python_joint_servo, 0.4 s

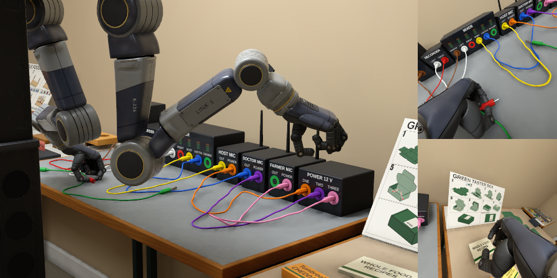R joints 67 6 -12 119 18 -81 -3, 360 -471 210, 24 4 -97, 71 -69 15, 12, tips 17 28 106, 17 66 107, 6 43 74, -10 40 66, -21 39 60. L joints -61 19 141 96 26 -88 -81, 283 338 -4, -2 -22 -98, -100 3 1, 0, tips 18 -35 106, 19 -57 108, 6 -43 68, -10 -40 60, -21 -40 55. Torso joints 681. Base. Camera -620 -1300 504, 62 75 -20, 77 -64 0
right.servo_j([1.174, 0.110, -0.217, 2.084, 0.314, -1.419, -0.048])
right.gripper.move(0.012)
right.move_thumb(0.017, 0.028, 0.106)
right.move_index(0.017, 0.066, 0.107)
right.move_middle(0.006, 0.043, 0.074)
right.move_ring(-0.010, 0.040, 0.066)
right.move_little(-0.021, 0.039, 0.060)
left.servo_j([-1.060, 0.333, 2.462, 1.677, 0.453, -1.539, -1.420])
left.gripper.move(0.000)
left.move_thumb(0.018, -0.035, 0.106)
left.move_index(0.019, -0.057, 0.108)
left.move_middle(0.006, -0.043, 0.068)
left.move_ring(-0.010, -0.040, 0.060)
left.move_little(-0.021, -0.040, 0.055)
torso.move(0.681)
base.move(0.000, 0.000, 0.000)

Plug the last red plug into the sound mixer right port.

right.servo_j([1.174, 0.111, -0.218, 2.083, 0.313, -1.418, -0.047])
right.move_little(-0.022, 0.039, 0.059)
left.servo_j([-1.154, 0.311, 2.510, 1.701, 0.484, -1.539, -1.369])
left.move_thumb(0.021, -0.058, 0.089)
left.move_index(0.024, -0.033, 0.089)
left.move_middle(0.006, -0.043, 0.065)
left.move_ring(-0.010, -0.041, 0.057)
left.move_little(-0.021, -0.041, 0.052)
